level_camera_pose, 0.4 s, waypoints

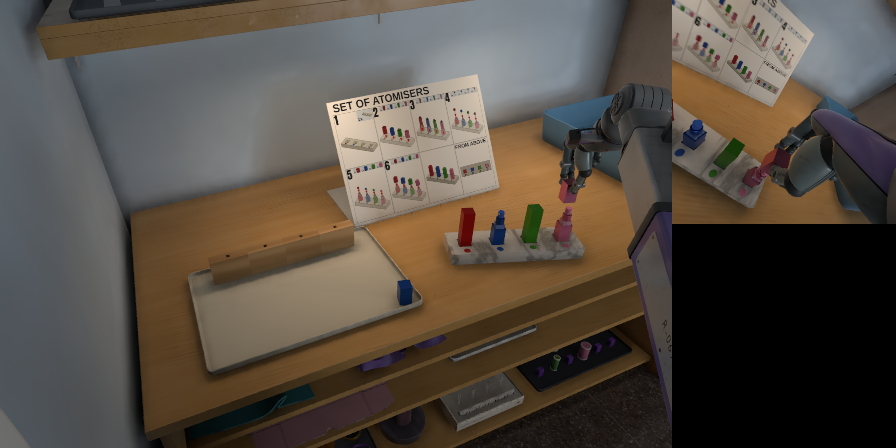R 449 500 827, 0 100 0, -2 0 100, 19, tips 15 30 122, 24 63 123, 6 64 123, -7 29 64, -17 31 57. Base. Camera 1466, -3 57 82, 100 5 0
R612625457500600500498500600019t500500500i500500500m500500500r500500500l500500500 B500500500

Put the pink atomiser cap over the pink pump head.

R615628457500600500498500600005t503523491i498488497m499490496r500500498l501500501
